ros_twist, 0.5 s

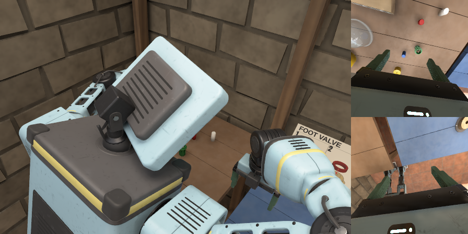R 321 -289 307, 0 0 -100, 0 -100 0, 110. L 576 204 224, 1 0 -100, 0 -100 0, 99. Base. Camera -197 -418 969, 60 50 -62, 65 -76 2

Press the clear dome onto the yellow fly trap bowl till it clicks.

right_twist: {linear: {x: 0.000, y: 0.000, z: 0.000}, angular: {x: 0.00, y: 0.00, z: 0.00}}
right_gripper: {position: 0.110}
left_twist: {linear: {x: -0.026, y: 0.240, z: -0.053}, angular: {x: 0.02, y: 0.01, z: 0.00}}
left_gripper: {position: 0.085}
cmd_vel: {linear: {x: 0.000, y: 0.000}, angular: {z: 0.000}}
